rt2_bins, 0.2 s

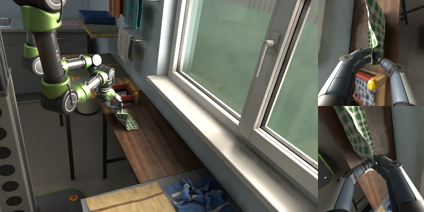R 422 91 134, 62 4 -79, 78 -20 60, 0, tips 0 -1 144, 12 3 146, -12 3 148. L 417 250 121, 57 -50 -65, -75 0 -66, 0, tips 0 10 146, 12 -6 147, -12 -5 148. Base. Camera 63 -1060 822, 41 78 -48, 91 -41 10

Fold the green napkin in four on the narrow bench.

0 124 128 125 128 129 128 255 128 128 128 128 128 128 128 128 128 123 128 125 128 129 128 255 128 128 128 128 128 128 128 128 128 128 128 128
